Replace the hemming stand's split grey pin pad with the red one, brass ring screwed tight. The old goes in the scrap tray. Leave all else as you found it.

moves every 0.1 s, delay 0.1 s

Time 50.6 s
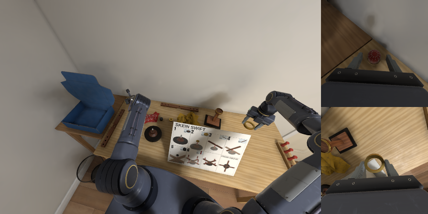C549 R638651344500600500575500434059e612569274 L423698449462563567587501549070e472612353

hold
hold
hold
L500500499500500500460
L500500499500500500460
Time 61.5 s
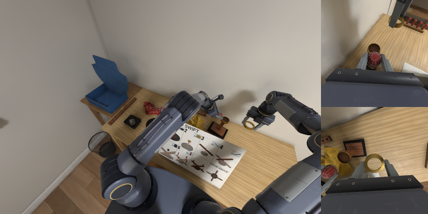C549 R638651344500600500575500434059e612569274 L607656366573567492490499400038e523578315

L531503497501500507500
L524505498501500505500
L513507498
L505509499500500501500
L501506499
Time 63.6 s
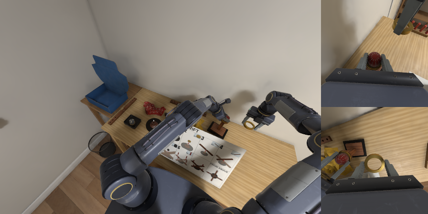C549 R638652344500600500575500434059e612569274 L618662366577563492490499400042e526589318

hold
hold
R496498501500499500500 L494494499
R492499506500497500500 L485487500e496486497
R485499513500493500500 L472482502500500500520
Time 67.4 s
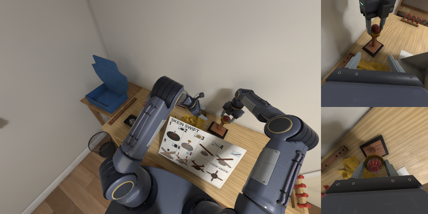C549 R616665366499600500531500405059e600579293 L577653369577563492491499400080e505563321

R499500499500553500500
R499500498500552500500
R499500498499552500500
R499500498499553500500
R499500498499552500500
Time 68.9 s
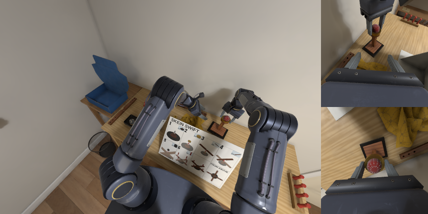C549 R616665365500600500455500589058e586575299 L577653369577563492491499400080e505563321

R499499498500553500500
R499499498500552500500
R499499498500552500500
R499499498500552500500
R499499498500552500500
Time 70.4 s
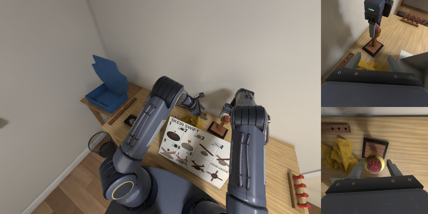C549 R616665365499600500591501459068e574578305 L577653369577563492491499400080e505563321

R499500499500478500500
R499499499500458500500
R499498500500450500500
R499499500500449500500
R500499499501448500500
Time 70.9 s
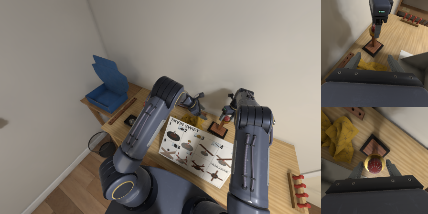C549 R616665365499600500598501520068e576577304 L577653369577563492491499400080e505563321

R499499499501447500500
R499499499500447500500
R500499499500448500500
R499499499500449500500
R499499499500449500500
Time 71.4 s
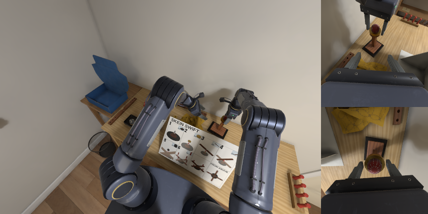C549 R616665365500600500527500596068e583576301 L577653369577563492491499400080e505563321

R499499499501447500500
R500499499501448500500
R499499499500449500500
R498499499500449500500
R499499499500449500500
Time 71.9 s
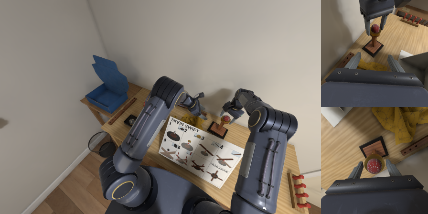C549 R616665365500600500434500575068e588575298 L577653369577563492491499400080e505563321

R499499499500448500500
R500499499500448500500
R499499499500447500500
R499499499500448500500
R499499499501448500500
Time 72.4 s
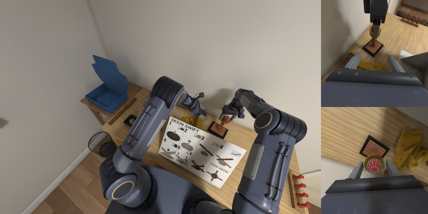C549 R615665365499600500401499486068e593577296 L577653369577563492491499400080e505563321

R500499499501447500500
R499499499500448500500
R499500499500448500500
R499500499500449500500
R499499499501449500500
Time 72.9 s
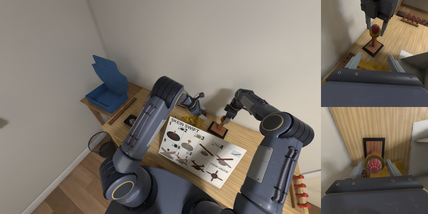C549 R616665365499600500450499413068e597578294 L577653369577563492491499400080e505563321

R499498499501448500500
R499499499500448499500
R499500499500447500500
R499499500500447500500
R500499499501448500500
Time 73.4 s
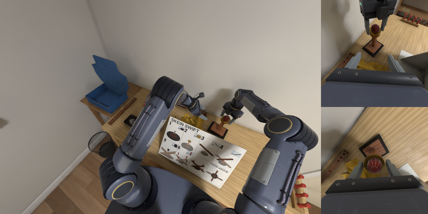C549 R616665365500600500554500416068e602580292 L577653369577563492491499400080e505563321

R498499499501448500500
R499499499500451500500
R499499499500470500500
hold
hold
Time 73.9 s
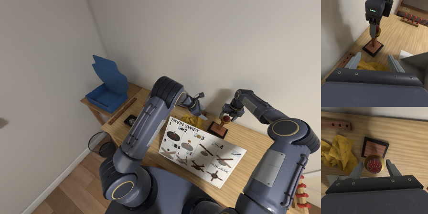C549 R616665365500600500595500467068e605582291 L577653369577563492491499400080e505563321

R499499499500500500460
R499499499500500500460
R499499499500500500460
hold
R499499499500500500460
R499499499500500500490
R499499499500500500490
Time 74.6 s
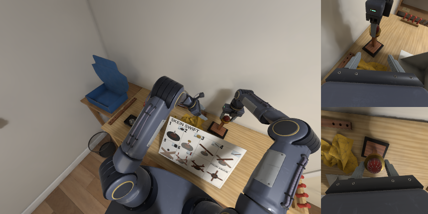C549 R616665365500600500595500467059e605582291 L577653369577563492491499400080e505563321

R499499500500500500490
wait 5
R499499499500523500500
R499499499500545500500
R499500499500551500500
R499500499500552500500
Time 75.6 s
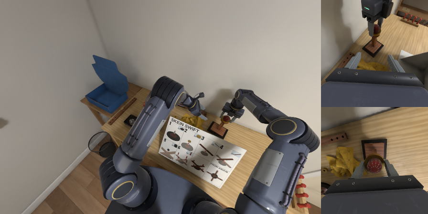C549 R616665365499600500565500424059e603581292 L577653369577563492491499400080e505563321

R499500499500552500500
R500499499500553500500
R500499499500553500500
R500499499499553499500
R500499498499551499500
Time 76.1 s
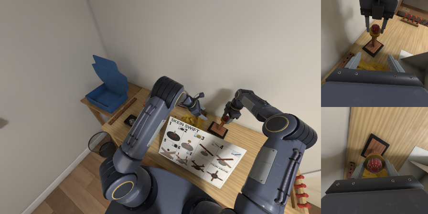C549 R616665365499600501481500402059e599579293 L577653369577563492491499400080e505563321

R500499498499552500500
R499499498499553500500
R499499498499553500500
R499499498499552500500
R499499498500552500500
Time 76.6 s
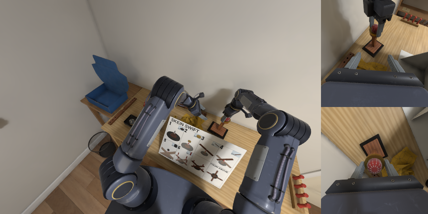C549 R616666366500600500407500462059e595577295 L577653369577563492491499400080e505563321

R499499498500553500500
R499499498499552500500
R499499498499551500500
R499499498500552500500
R499499499500552500500
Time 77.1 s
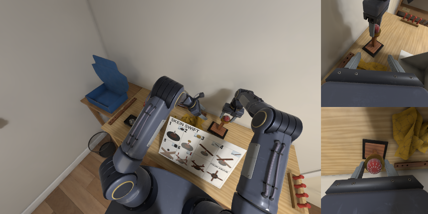C549 R616666365500600500418500557058e590576298 L577653369577563492491499400080e505563321

R499499499500553500500
R499499498500553500500
R499499498500551500500
R499499498500552500500e488504509
R499499498500552500500
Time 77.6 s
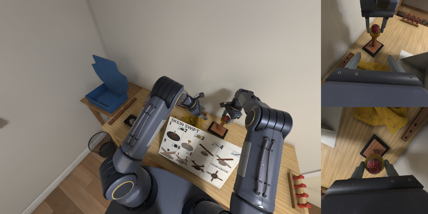C549 R616666365500600500503500600058e585575300 L577653369577563492491499400080e505563321

R499499498500552500500
R499499498499552500500
R499499498499553500500
R499499498499553500500
R499499498499551500500
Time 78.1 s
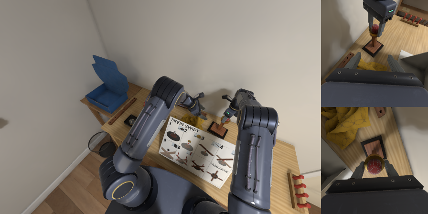C549 R616666365500600501591500542058e577577303 L577653369577563492491499400080e505563321

R499499498499551500500
R499499498500552500500
R499499498500549500514
R499499498499530501510
hold
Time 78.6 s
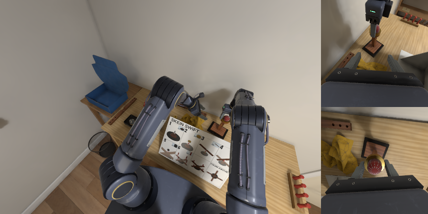C549 R616666365500600500593500462058e574578305 L577653369577563492491499400080e505563321

R499499498500501500500
hold
R499499499
R499499499500496500500
R499499499500478500500
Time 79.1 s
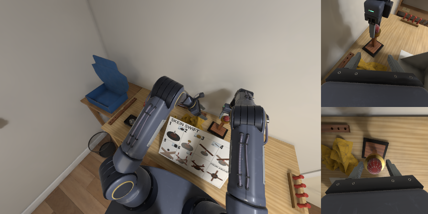C549 R616666365500600500591500460068e573578305 L577653369577563492491499400080e505563321

R499499499500458500500
R499499499500449500500
R499499499500448500500
R500499499500448500500
R500499499500448501500
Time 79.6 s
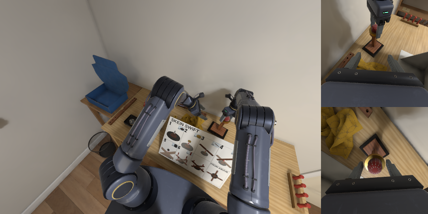C549 R616666365500600500592500540068e577577303 L577653369577563492491499400080e506563321

R499499499500449501500
R499499499501447500500
R499499499501448500500
R499499499500448500500
R499499499500449500500
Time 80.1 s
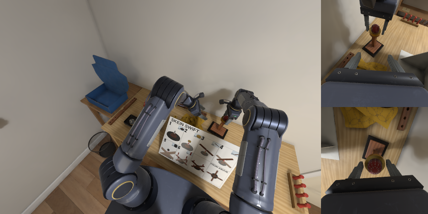C549 R616666365500600500517500599068e583576301 L577653369577563492491499400080e505563321

R499499499500449500500
R500499499500448500500
R499499499500448500500
R499499499500447500500
R499499499500447500500
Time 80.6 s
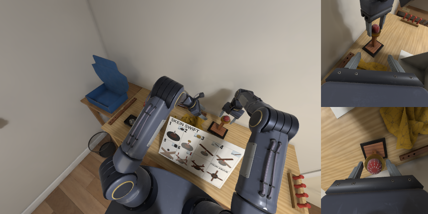C549 R616666365500600500426500568068e588576298 L577653369577563492491499400080e505563321

R500499499501449500500
R499499499501449500500
R499499499500448500500
R499499499500448500500
R499500499500448500500
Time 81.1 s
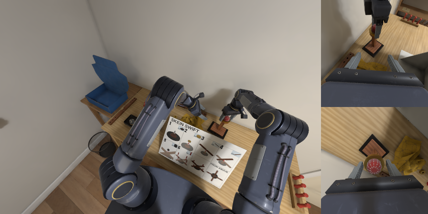C549 R616666365499600500403499476068e593576296 L577653369577563492491499400080e505563321

R499499499500448500500
R499499499500447500500
R499499499501447500500
R499499499501449500500
R499499499500449500500
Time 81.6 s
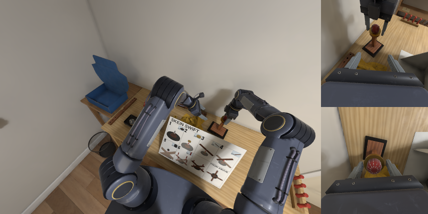C549 R616666365499600500477500403068e599578294 L577653369577563492491499400080e505563321

R499500500500448500500
R499500500501448500500
R499499499501447500500
R500498499500448500500
R499499499500449500500
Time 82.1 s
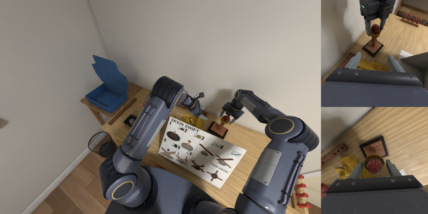C549 R616666365499600500562500422068e602581292 L577653369577563492491499400080e505563321

R499499499501452500500
R499499499500471500500
R499499499500489500500
hold
R499499499500501500460
